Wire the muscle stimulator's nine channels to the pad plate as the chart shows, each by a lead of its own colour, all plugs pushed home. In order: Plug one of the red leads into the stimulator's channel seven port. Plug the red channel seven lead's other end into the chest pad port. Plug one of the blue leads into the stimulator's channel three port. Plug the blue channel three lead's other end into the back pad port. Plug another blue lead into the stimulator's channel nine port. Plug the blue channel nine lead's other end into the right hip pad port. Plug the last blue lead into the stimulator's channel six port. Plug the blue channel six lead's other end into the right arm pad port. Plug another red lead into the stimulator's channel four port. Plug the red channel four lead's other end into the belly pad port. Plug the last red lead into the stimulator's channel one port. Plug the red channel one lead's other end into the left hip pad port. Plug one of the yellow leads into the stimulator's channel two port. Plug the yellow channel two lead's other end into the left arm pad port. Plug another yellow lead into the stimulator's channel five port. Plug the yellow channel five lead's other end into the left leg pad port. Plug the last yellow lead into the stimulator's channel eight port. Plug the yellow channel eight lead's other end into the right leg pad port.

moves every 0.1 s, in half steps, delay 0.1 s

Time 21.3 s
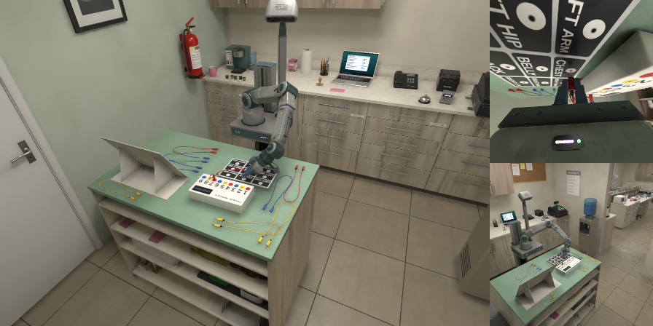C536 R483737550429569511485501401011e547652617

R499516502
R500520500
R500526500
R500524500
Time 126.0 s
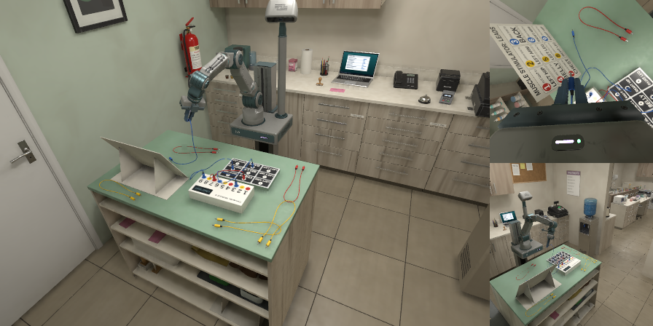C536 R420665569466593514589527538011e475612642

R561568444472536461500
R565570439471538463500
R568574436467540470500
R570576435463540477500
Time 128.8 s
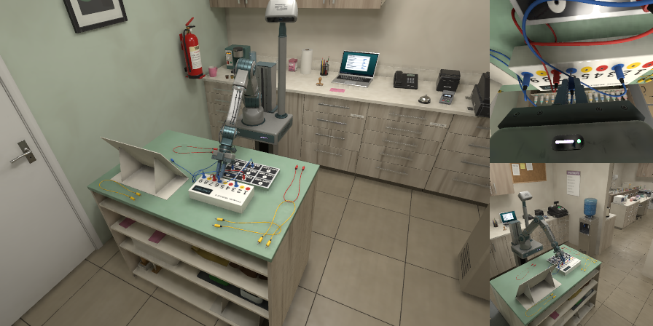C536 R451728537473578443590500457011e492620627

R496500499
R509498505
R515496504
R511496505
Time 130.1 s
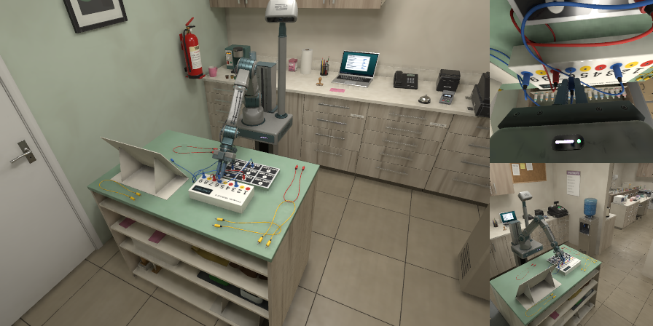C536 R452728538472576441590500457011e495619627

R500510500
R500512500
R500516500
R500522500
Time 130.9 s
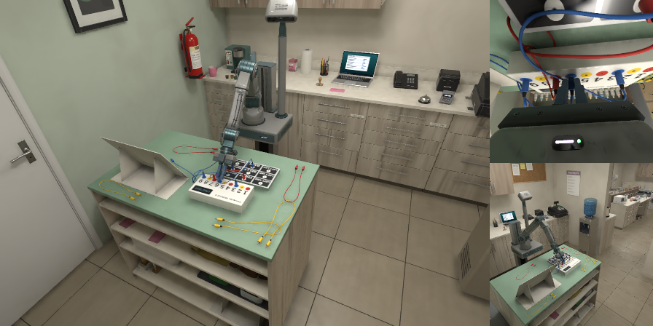C536 R452732538471575440590500457011e496622624

R500508500
R500502500
R499498502
R499496502
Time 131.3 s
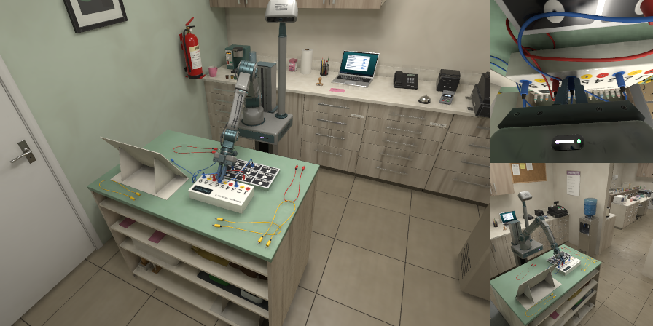C536 R452732538472575440590500457011e495622625

hold
hold
R499496502500500500510
hold
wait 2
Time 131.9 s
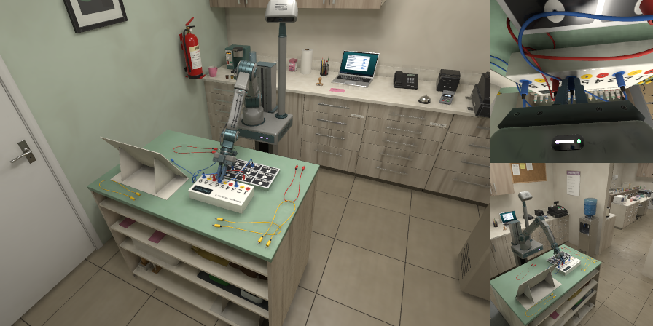C536 R452732538472576441590500457011e495621625

hold
hold
R506488508
R512464522
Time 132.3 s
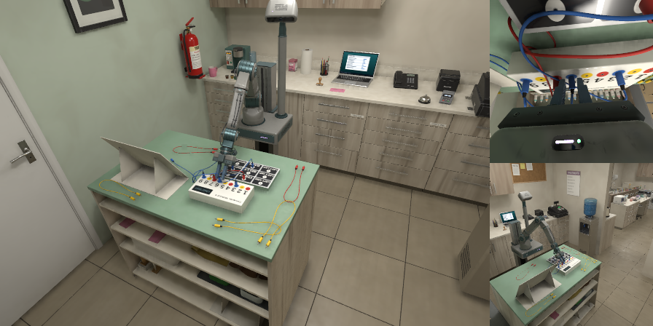C536 R452731538472576441590500457021e495621626

R518432540504498501500
R522408554513496506500
R521398560526490511500
R515396564539486517500
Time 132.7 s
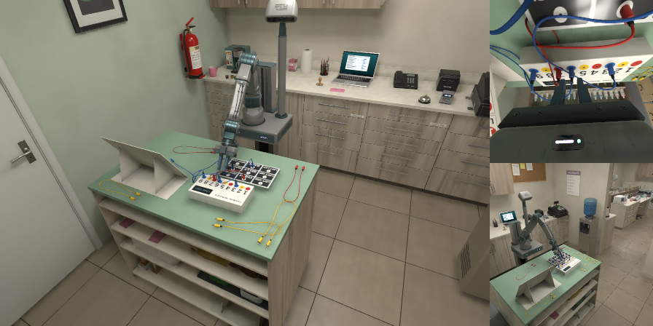C536 R456717546471578444591504459021e500609640

R489412568546482521500
R454438566550482520500
R421468567551480518500
R394490568551480517500
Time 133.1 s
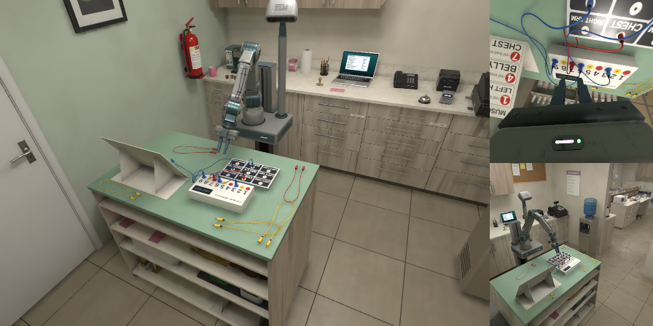C536 R452701559466588467593526475021e498604649

R383504569550480514500
R386516566547480511500
R391526561547480509500
R394534560550480508500
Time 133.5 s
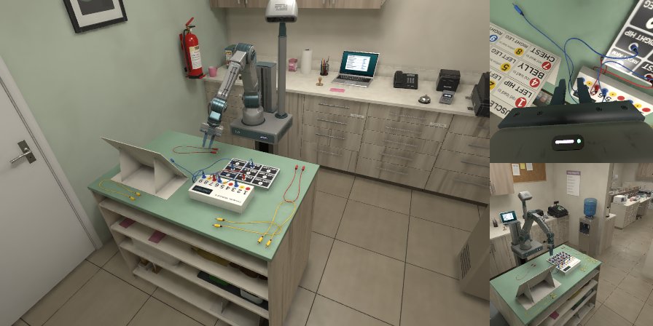C536 R430703573462592492592538500021e489607645

R394540560552480506500
R391546561552480506500
R393548561551480504500
R398548559551480502500
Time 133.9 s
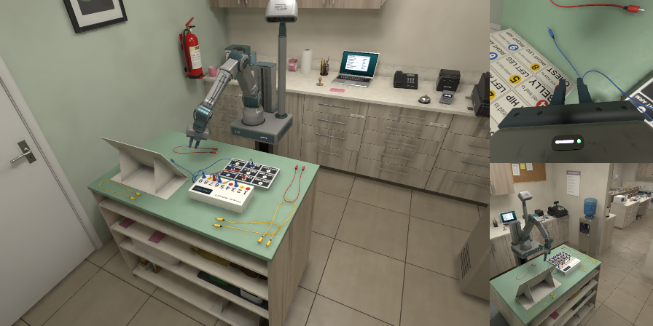C536 R409711585458589519589537526021e479616634

R406550553552482500500
R416552547552482498500
R422564542549484497500
R422578542545486496500
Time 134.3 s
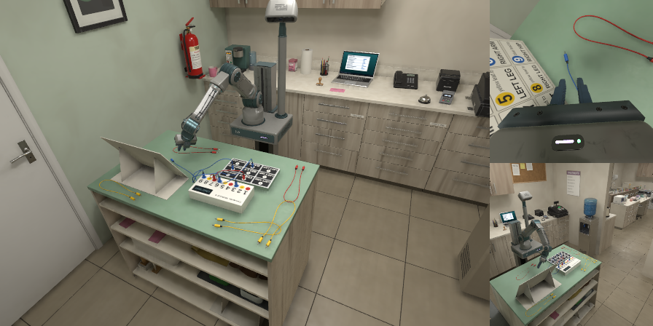C536 R391721596456579543585521549021e468631623

R426586542541488495500
R438582535537490494500
R461560522528492495500
R482530512
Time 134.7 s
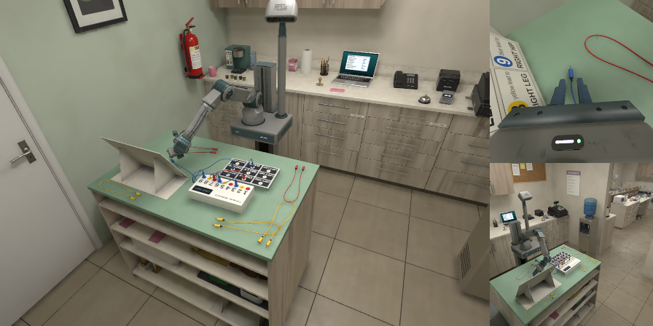C536 R378738604455566560581502558021e458650616

hold
R500498500
hold
R498502501
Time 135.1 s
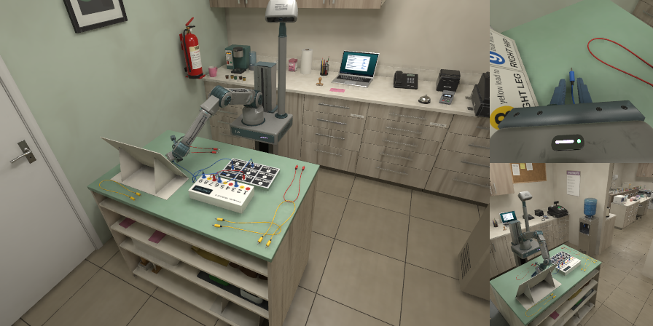C536 R376740605455564562581500559021e458651615

R490510514
R482518528
R478526533
R482526528
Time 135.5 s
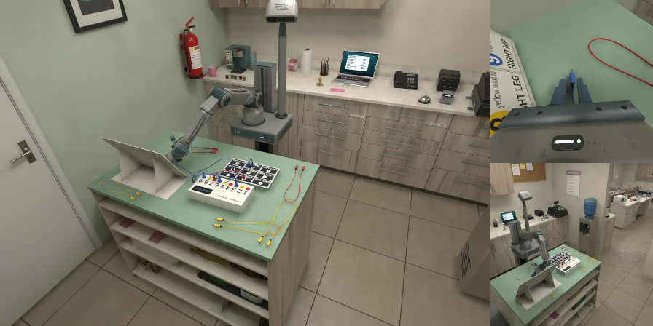C536 R374742608455564562581500559021e456652616

R489526516
R496526507
R499518502
hold
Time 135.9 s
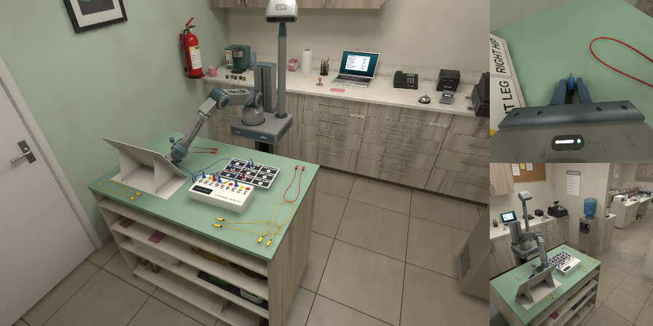C536 R372748611455564562581500559021e455655616

hold
R500500500500500500478
hold
hold
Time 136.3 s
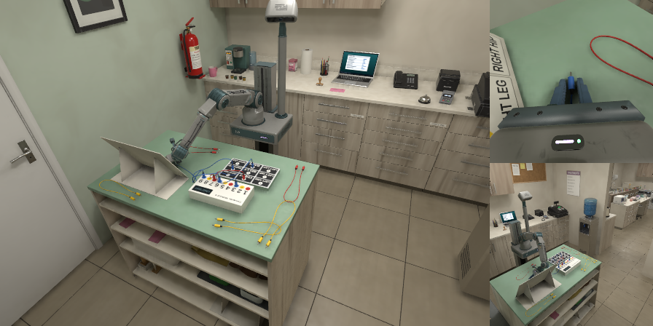C536 R372748611455564562581500559011e455655616

hold
hold
hold
R513466491
R527434485498502501500
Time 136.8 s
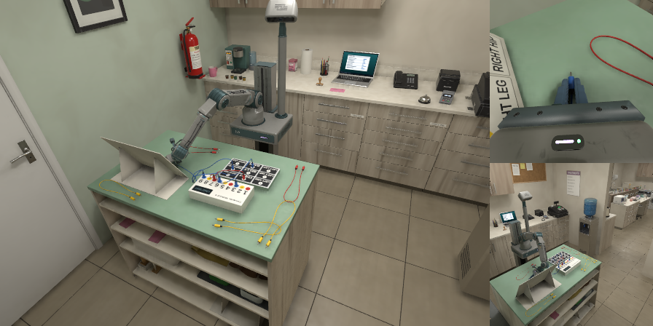C536 R373746611455564562581500559011e455653616

R544420477492506508500
R552436477483514516500
R556450470475522524500
R563456468467530530500
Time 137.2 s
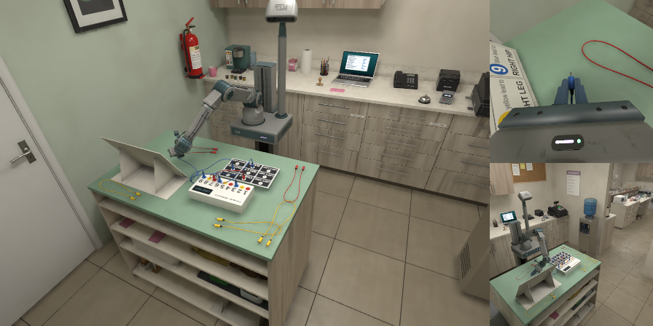C536 R382733606453566559584514552011e465642617

R570458464462532531500
R575458461462532531500
R578458460463532529500
R580458460461534528500
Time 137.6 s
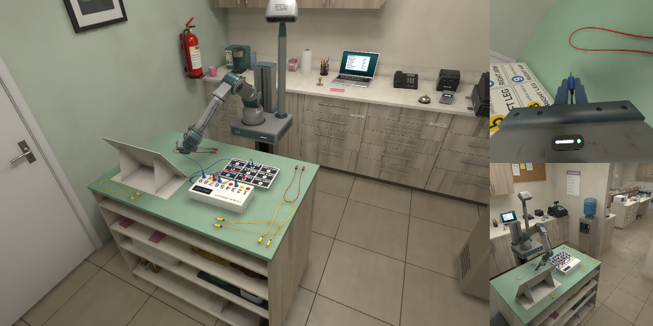C536 R397724598450570552587544525011e478633618

R578456460461534527500
R578456460461534527500
R578456458461536527500
R580458458459536526500
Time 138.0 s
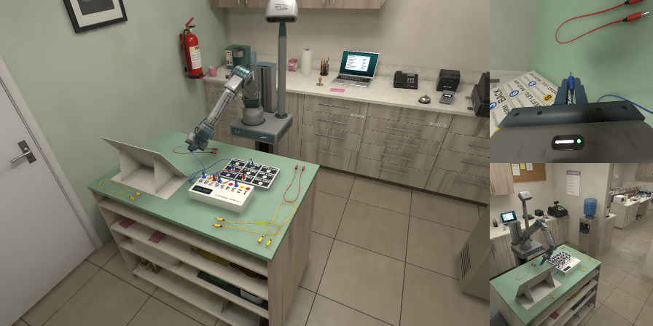C536 R412715589448573544578562490011e491626621

R580458460460536524500
R576458459461534522500
R572462460459534522500
R569466461459536522500
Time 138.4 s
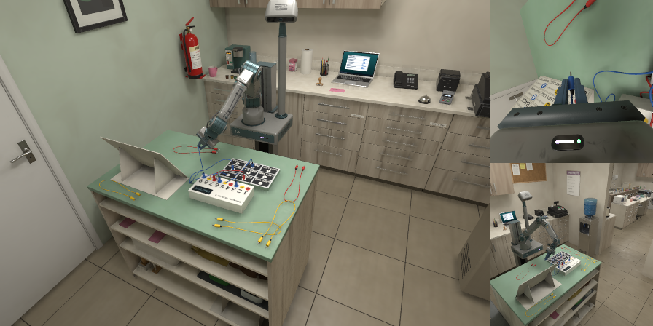C536 R428707581445575537560566455011e503622625

R575472461459536520500
R581476454460536518500
R588484452458536517500e561508505
R588496452458536517500
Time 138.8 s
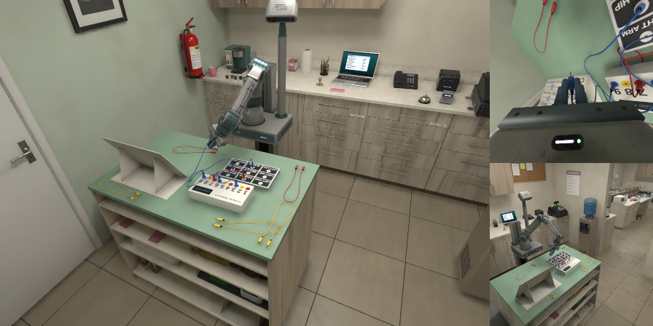C536 R443702572443577529536555425011e514621627

R579514456458536517500
R565530462458536515500
R547552472457536513500
R535568479455536512500
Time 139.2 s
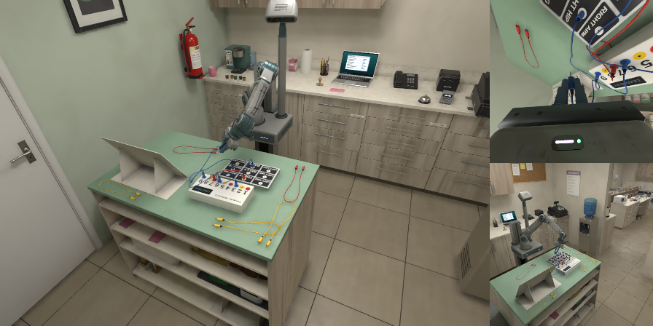C536 R457708563440577521510533406011e525626625

R523582486455536512500
R515586490457534511500
R508576494467528507500
R505562495476520504500
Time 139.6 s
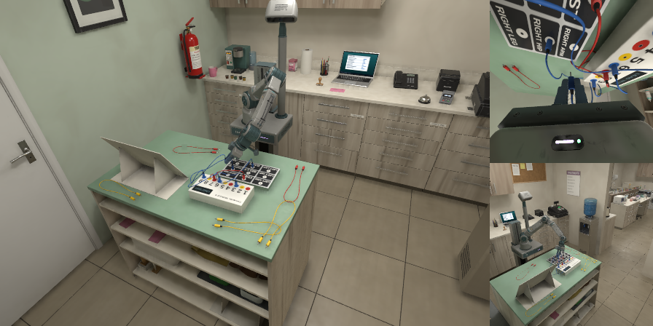C536 R461724561438577514485506401011e533635621

R503554497
R502552501496502501500
R499536502
hold
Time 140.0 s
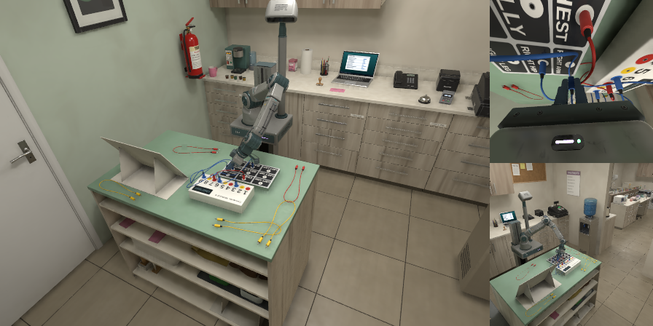C536 R461734561438577512481500402011e535640618

hold
hold
hold
R503500505
R504502509
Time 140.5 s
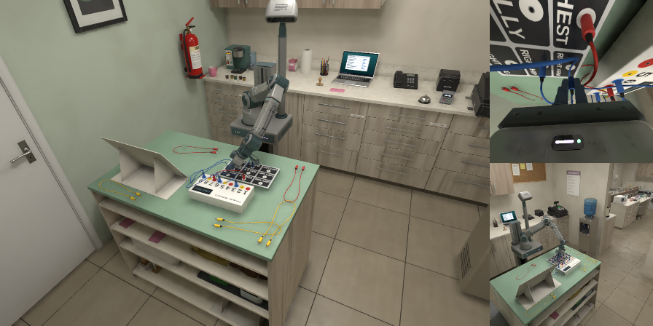C536 R461734561438577512481500402011e535640618

R504508507
R499514502
R494514490
R489506478
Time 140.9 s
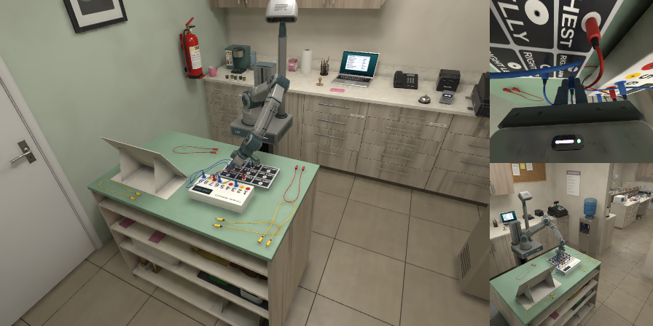C536 R461736562438577512481500402011e536641618

R488500470
R489500474
R498500493
R506498516
